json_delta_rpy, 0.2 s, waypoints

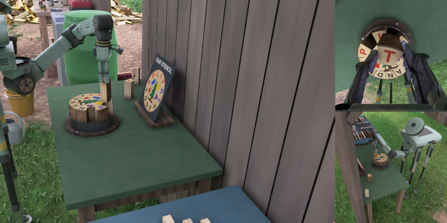R 587 -211 260, 0 0 -100, -43 -90 0, 48. Base. Camera 232 -1570 775, 40 80 -44, 90 -43 4

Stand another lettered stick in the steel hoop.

{"arm": {"position": {"x": 4.9, "y": -10.6, "z": -3.0}, "rotation": {"roll": -0.3, "pitch": -0.3, "yaw": -1.8}, "grip": 0.36}, "base": {"forward": -0.1, "left": 0.0, "turn_left": 0.0}}
